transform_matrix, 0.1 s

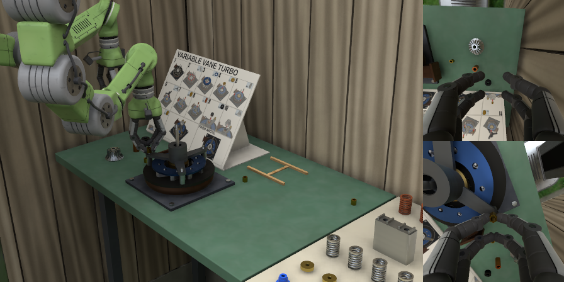R 432 41 101, 0 0 -100, -92 40 0, 6, tips 19 -11 145, 18 11 146, -18 5 143, -18 -5 143. L 480 297 185, 0 0 -100, -2 100 0, 29, tips 19 23 147, 18 -22 147, -18 -23 146, -18 23 147. Base. Camera -370 -1286 773, 56 72 -40, 78 -62 -3
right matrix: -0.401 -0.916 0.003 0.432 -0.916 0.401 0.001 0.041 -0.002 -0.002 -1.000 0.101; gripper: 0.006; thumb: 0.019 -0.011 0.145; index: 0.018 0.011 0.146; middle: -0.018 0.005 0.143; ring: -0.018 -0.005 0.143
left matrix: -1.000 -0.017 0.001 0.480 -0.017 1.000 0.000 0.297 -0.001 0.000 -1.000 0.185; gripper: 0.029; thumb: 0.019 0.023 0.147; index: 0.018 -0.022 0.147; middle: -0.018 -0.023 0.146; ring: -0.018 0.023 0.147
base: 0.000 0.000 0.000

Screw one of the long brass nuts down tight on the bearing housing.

right matrix: -0.815 -0.579 0.002 0.439 -0.579 0.815 -0.001 0.035 -0.001 -0.002 -1.000 0.099; gripper: 0.000; thumb: 0.019 0.013 0.131; index: 0.018 -0.025 0.122; middle: -0.018 -0.023 0.125; ring: -0.018 0.023 0.125
left matrix: -1.000 -0.017 0.001 0.480 -0.017 1.000 0.001 0.297 -0.001 0.001 -1.000 0.186; index: 0.018 -0.023 0.147; ring: -0.018 0.023 0.146
